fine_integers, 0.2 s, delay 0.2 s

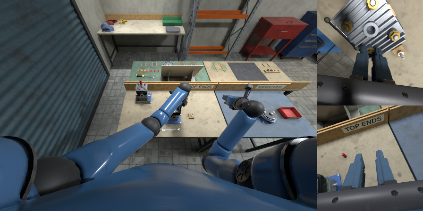R 521 -437 378, 78 -12 -62, -16 -99 0, 24. L 549 -159 208, 0 0 -100, 65 -76 0, 13. Base. Head 0 56. Camera 101 0 907, 56 0 -83, 0 -100 0
52095,-43651,37765,27608,-2184,13377,2404,54917,-15869,20813,-29427,-10946,59,1290,0,0,0,2,9771

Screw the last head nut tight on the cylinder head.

52113,-43655,37756,27610,-2184,13374,2404,54917,-15901,20807,-29696,-10196,56,2789,-7,-17,-2,-12,9764
